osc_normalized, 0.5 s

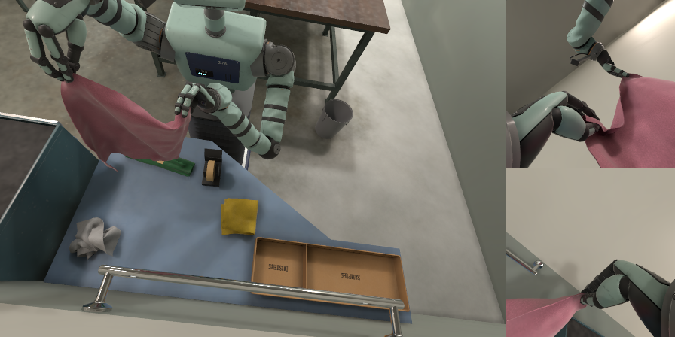R 564 -126 596, 42 -15 -89, 87 -21 45, 0, tips 10 33 105, 16 40 104, 4 41 106. L 510 12 472, 98 -18 11, 11 -3 -99, 0, tips 13 -38 102, 18 -48 105, 3 -46 104. Base. Camera 809 156 875, -44 5 -90, -12 99 11

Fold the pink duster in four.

[0.045, -0.091, -0.326, 0.148, 0.061, 0.180, 1.00, 0.000, 0.000, 0.000, 0.000, 0.000, 0.000, 0.000, 0.000, 0.000, 0.116, 0.086, -0.083, -0.055, 0.436, -0.221, 1.00, 0.000, 0.000, 0.000, 0.000, 0.000, 0.000, 0.000, 0.000, 0.000, 0.000, 0.000, 0.000]
